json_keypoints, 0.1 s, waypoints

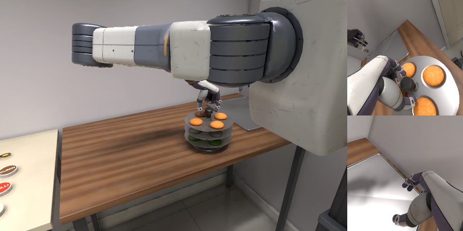R 590 -327 155, 0 0 -100, 17 -99 0, 66, tips 15 6 124, 24 87 126, 6 87 125, -10 40 66, -21 39 59. L 432 11 151, 0 0 -100, 5 100 0, 35, tips 15 -12 124, 15 -81 126, 6 -44 74, -10 -40 66, -21 -40 59. Base. Camera -208 463 484, 83 -38 -42, -43 -90 -3
{"right": {"points": [589.5, -326.9, 275.0, 582.7, -284.8, 154.9, 597.0, -369.7, 155.1], "thumb": [15.1, 6.2, 124.5], "index": [24.0, 87.2, 125.7], "middle": [6.1, 87.2, 125.3], "ring": [-9.8, 39.8, 66.3], "little": [-21.0, 38.9, 59.5]}, "left": {"points": [432.1, 10.9, 271.1, 433.6, 39.0, 151.3, 431.1, -16.2, 151.0], "thumb": [15.5, -12.3, 124.1], "index": [15.4, -81.5, 125.6], "middle": [6.3, -43.6, 74.0], "ring": [-9.9, -40.3, 65.9], "little": [-21.1, -39.5, 59.5]}, "base": [0.0, 0.0, 0.000]}

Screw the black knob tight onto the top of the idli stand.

{"right": {"points": [590.8, -326.8, 275.1, 582.9, -284.3, 155.2, 598.3, -369.0, 155.1], "thumb": [15.1, 6.0, 124.5], "index": [24.0, 88.1, 125.6], "middle": [6.1, 87.8, 125.4], "ring": [-9.9, 40.2, 65.9], "little": [-21.1, 39.1, 58.7]}, "left": {"points": [431.2, 10.3, 271.7, 424.3, 38.4, 151.9, 438.3, -16.3, 151.6], "thumb": [16.2, -11.6, 124.0], "index": [15.4, -81.5, 125.1], "middle": [6.3, -43.5, 73.6], "ring": [-9.9, -40.2, 65.0], "little": [-21.2, -39.0, 59.1]}, "base": [-0.1, 0.1, 0.000]}
